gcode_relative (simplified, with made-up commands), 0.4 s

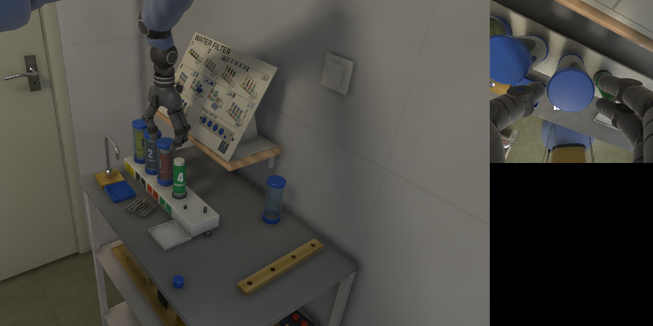R 861 -99 209, 0 0 -100, -14 -99 0, 62, tips 0 -43 177, 15 41 178, -15 42 178. Base. Camera -124 -708 814, 81 28 -51, 37 -92 8

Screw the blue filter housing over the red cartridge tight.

G91 G1 X0.5 Y0.3 Z-9.2 A0.2 B0.2 C9.2 S52.3
M100 (thumb) 0.0 5.5 0.0
M100 (index) 0.0 -4.9 -0.1
M100 (middle) 0.0 -4.4 0.0
